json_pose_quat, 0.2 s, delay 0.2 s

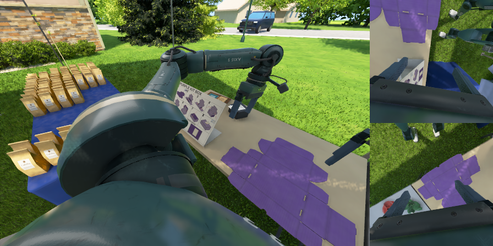R 415 19 404, 0 0 -100, 0 100 0, 110. L 442 357 337, -20 -5 -98, -96 -19 21, 110. Base. Head 66 41. Camera 63 77 639, 31 68 -66, 91 -41 0
{"right": {"position": [0.415, 0.019, 0.404], "rotation": [0.000, 0.000, 1.000, 0.000], "gripper": 0.110}, "left": {"position": [0.442, 0.357, 0.337], "rotation": [0.082, 0.768, -0.632, -0.064], "gripper": 0.110}, "base": [0.000, 0.000, 0.000], "head": [1.150, 0.722]}

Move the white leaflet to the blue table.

{"right": {"position": [0.416, 0.019, 0.404]}, "base": [0.007, 0.068, 0.025], "head": [1.147, 0.722]}
